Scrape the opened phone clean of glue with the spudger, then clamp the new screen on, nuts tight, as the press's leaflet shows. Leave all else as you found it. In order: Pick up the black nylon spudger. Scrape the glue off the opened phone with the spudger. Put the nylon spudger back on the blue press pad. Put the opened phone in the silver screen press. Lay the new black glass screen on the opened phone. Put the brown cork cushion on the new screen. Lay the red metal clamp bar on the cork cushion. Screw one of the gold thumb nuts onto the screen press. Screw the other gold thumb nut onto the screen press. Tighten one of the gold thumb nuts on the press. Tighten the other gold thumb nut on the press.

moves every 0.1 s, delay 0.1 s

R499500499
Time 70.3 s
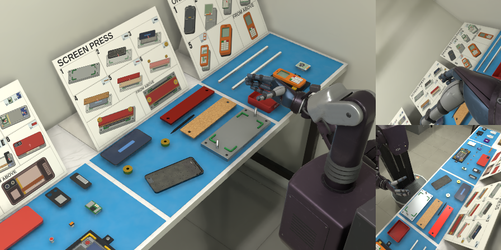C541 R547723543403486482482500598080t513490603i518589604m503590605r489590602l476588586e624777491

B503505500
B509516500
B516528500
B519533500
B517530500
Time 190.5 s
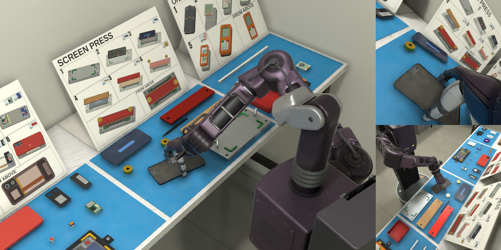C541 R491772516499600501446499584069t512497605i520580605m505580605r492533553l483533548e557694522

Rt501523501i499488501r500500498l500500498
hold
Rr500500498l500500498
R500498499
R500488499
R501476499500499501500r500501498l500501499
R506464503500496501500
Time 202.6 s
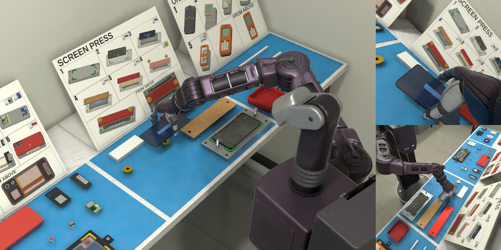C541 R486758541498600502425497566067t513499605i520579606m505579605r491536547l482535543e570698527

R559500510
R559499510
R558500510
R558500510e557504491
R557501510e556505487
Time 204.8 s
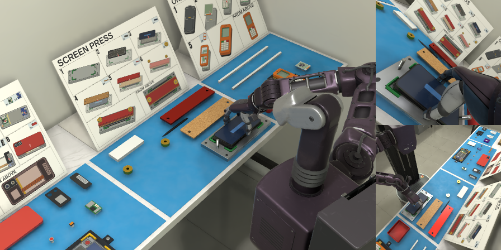C541 R538766551499600501425498566067t513499605i519579606m505579605r491536547l482535543e620704523

R499502499
R499501500500501501500
hold
R500500499
hold
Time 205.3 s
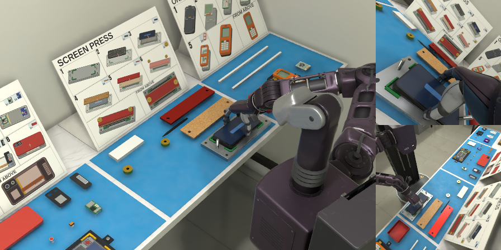C541 R538767551497600501426497567067t513499605i519579605m505579605r491536547l482535543e620705523

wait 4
R499500499
R499500499500499499500
R499502499500499498500
R499503499
R499503499
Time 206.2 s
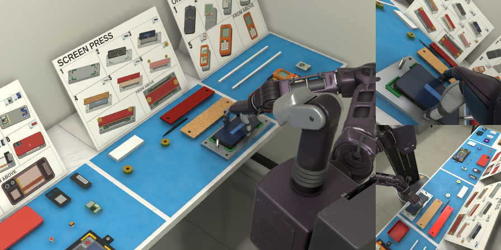C541 R538768551498600501425498566067t513499605i519579605m505579605r491536547l482535543e620705523

R500499499
R500499499500500500500
hold
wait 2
Rt499511501i500496501m501495500
Rt500506500i500498500m500497500
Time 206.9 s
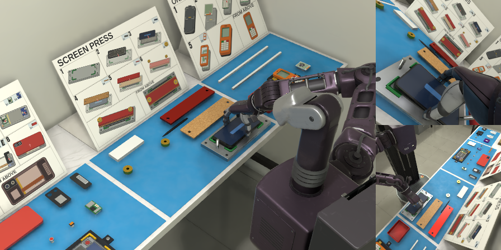C541 R538767551498600501425498566067t513499605i519579605m505579605r491536547l482535543e620705523

Rt500501500i500499500m500499500
Rt500498500i500502500m500502500
Rt500496500i500504500m500504500
Rt500494500i500506500m500507500r500500501l500500501
Ri500505500m500506500r500499503l500498502
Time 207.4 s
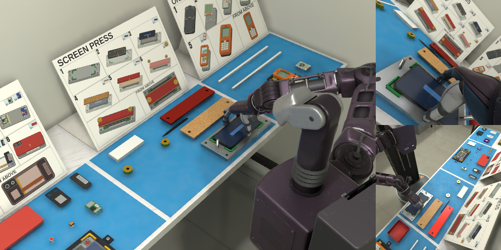C541 R538768551498600501425498566074t512496604i520583605m505583605r491536547l482535543e620705523

Rl501498505
Rm500501500r500499505l500499503
R499496499l500500502
R499490499r500500503l500500501
R499484499l500500501
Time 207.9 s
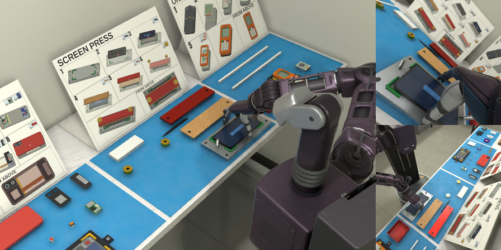C541 R538767550499600501425498566080t512492604i520586606m505587605r492534553l481534547e620704523

R500482499r500500502l500500501
R500484500l500500501
R500488500l501500501
Rl501500501
R500498499
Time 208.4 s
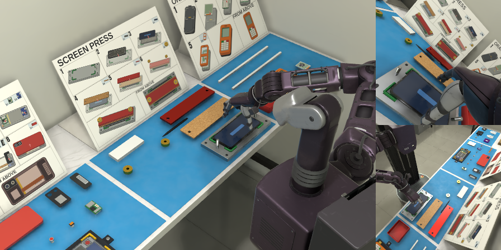C541 R538760551498600501425498566080t512492604i520586606m505587605r492534555l482533549e621702522

R499499499l500500501
hold
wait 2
R485500512t500505501i500497500m500495500
R470500525i500497500
R460500533i500498499m500495500e455493515
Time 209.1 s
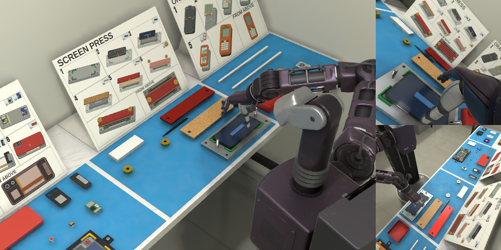C541 R534759554498600501425498566076t513495605i519582606m505585605r492534555l482533550e619702523

R460500533t500502500i501502499e453494513
R466503528
R474506521t500499500i501505499
R484507513t500505501i500504499m500496500
R492506507501499500500t500500499i500503499m500500499
